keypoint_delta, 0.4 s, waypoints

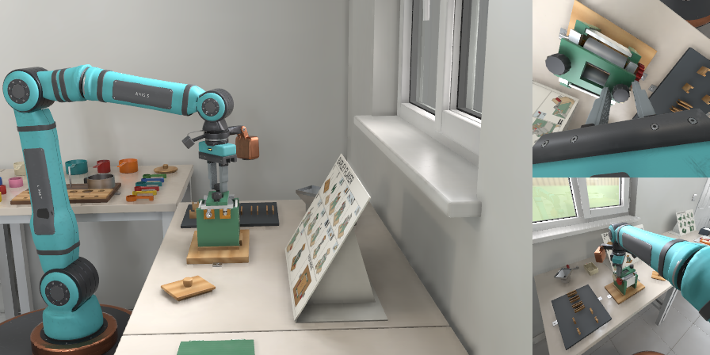R -140 430 1650, 0 100 0, -67 0 74, 35. Camera 586, 0 24 97, 100 2 0

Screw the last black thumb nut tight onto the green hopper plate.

R500499499517501528484501472
